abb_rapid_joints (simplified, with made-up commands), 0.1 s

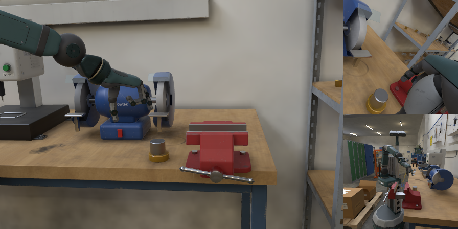R joints -85 8 104 18 15, 86 587 1032, -13 25 -96, 28 94 20, 57, tips 15 -2 124, 15 96 126, 6 43 74. Torso joints 491. Camera 887 134 1245, -79 57 -24, 59 80 -4
MoveAbsJ [-85.2,8.1,104.1,17.9,14.6], v10, fine, tool0;
g_MoveTo 56.7;
Set_thumb [15.4,-2.3,124.3];
Set_index [15.4,95.8,125.6];
Set_middle [6.1,43.1,73.7];
Set_torso [490.6];

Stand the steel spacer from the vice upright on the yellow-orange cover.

Stop;
